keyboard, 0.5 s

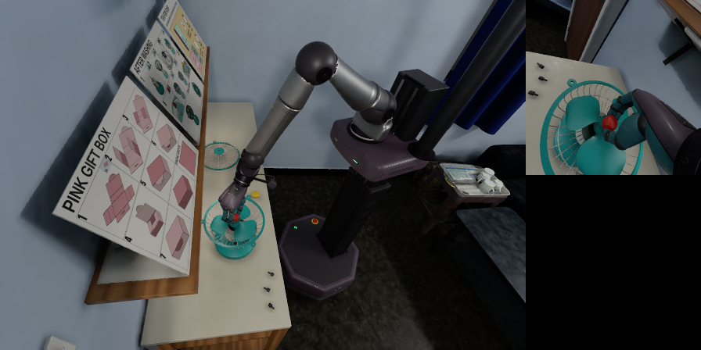R -45 776 517, -1 100 0, -57 0 -82, 24, tips 16 26 124, 23 66 125, 6 66 125, -10 41 57, -21 41 52. Base. Camera 957, 5 73 69, 100 -8 0

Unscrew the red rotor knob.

> d1 f1 w1 q43 x15 ring 0 2 -1 little 0 1 -1
